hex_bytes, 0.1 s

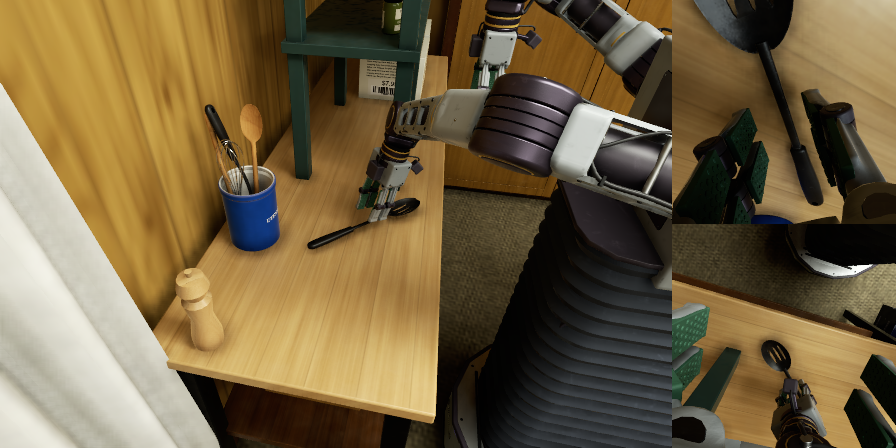R 316 370 862, 0 100 0, -21 0 -98, 112. L 90 621 816, -26 96 -5, 52 10 -85, 41. Camera 1514, 0 64 77, 100 0 0

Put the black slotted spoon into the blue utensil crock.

8008008008008008000027117F17E47D58A1809990
